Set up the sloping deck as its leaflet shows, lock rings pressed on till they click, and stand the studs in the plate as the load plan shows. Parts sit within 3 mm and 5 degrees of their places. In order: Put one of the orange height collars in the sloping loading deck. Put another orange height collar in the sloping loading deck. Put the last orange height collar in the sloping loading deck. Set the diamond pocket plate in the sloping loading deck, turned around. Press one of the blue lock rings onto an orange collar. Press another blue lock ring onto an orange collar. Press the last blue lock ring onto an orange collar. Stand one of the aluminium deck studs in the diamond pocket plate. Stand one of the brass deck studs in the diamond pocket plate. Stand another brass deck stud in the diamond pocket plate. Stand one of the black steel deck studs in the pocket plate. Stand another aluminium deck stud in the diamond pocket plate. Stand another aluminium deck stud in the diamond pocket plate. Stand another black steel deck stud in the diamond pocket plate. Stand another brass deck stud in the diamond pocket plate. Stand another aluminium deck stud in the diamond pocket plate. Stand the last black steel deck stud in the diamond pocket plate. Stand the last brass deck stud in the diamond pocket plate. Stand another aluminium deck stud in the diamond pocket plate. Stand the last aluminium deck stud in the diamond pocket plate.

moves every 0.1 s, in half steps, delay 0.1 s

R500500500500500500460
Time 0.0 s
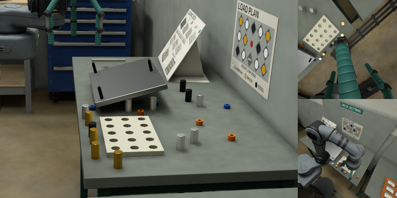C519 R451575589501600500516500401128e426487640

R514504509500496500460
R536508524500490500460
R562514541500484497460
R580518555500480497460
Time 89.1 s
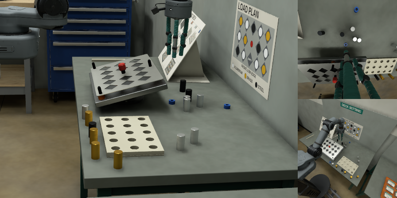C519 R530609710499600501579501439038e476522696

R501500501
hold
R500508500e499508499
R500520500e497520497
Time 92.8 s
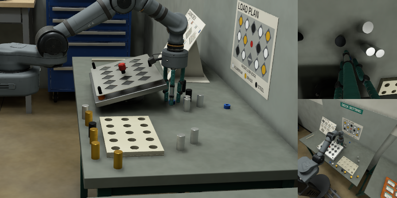C519 R530657710500600500579500439038e478561696

R500500500500500500477
hold
hold
hold
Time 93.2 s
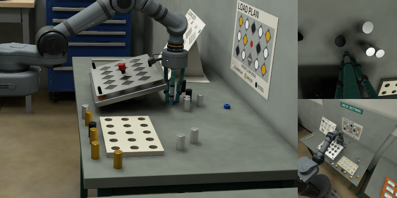C519 R530657710500600500579500439027e478561696

hold
hold
hold
hold
R500468500
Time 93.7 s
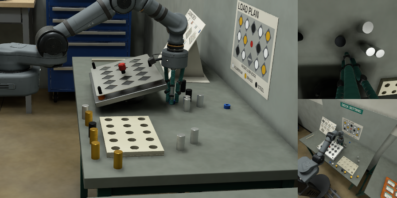C519 R530657710500600500579500439023e478561696

R500432500
R496404501
R491396502
R485394508
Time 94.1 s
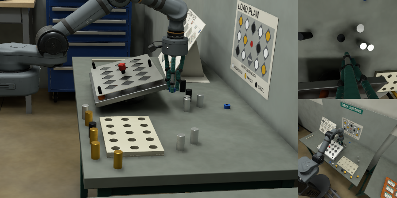C519 R530641710501600500579499439023e475555695

R477394510
R464396517500500494500
R452404522502500485500
R436414528504500480500
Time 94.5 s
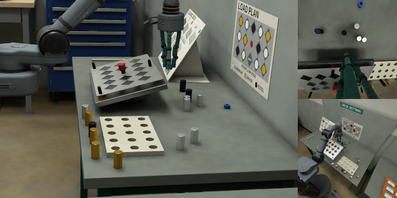C519 R524619713505600501579497439023e467546696

R428424534504500480500
R423434538502500482500
R425448536504500483500
R446486530502500487500
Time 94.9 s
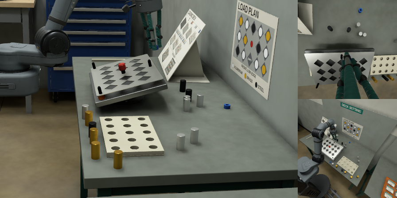C519 R508604720521598503577485438023e444531692

R476526519502500493500
R501544510
R508540503
R504522502
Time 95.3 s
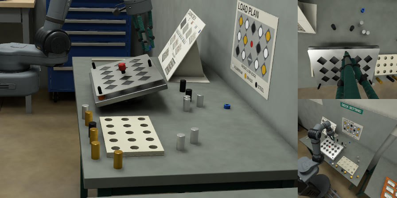C519 R504609724525597504577482438023e435529691

hold
hold
hold
hold
R499518501
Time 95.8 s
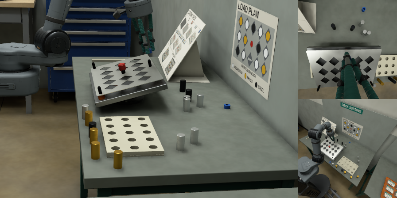C519 R504610724526597504577483438023e436529691

R498534504497500500500
R501536504
R504526502
R503522500
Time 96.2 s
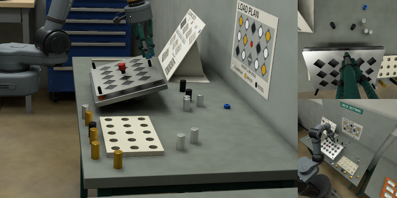C519 R504617724525597503577482438023e438529692

R506524500
R507530502
R508530500
R507524502
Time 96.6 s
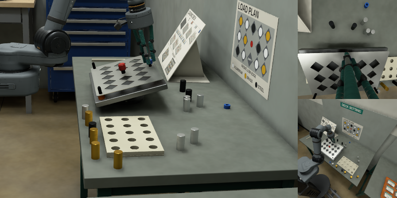C519 R506622724525597503577482438023e440530694

R504516502
R501510501
hold
hold
R501502501500500500500
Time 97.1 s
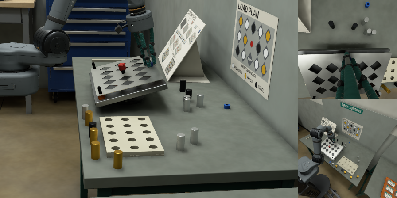C519 R506624724526597503577481438023e442531694

R499496501e499502493
hold
hold
hold
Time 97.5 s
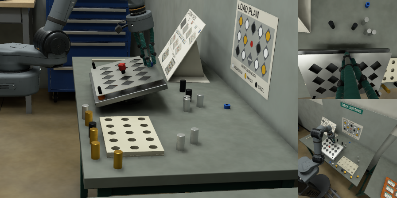C519 R506624724526597503577482438023e442531693

R499500501
hold
hold
hold
R500500500
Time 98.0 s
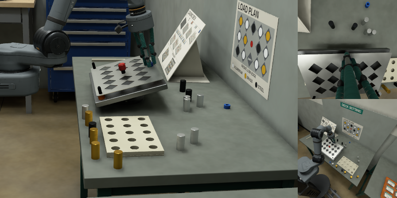C519 R506624724526597503577482438023e442531693

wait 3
R500500500500500500514
R500500500500500500510
hold
R500500500
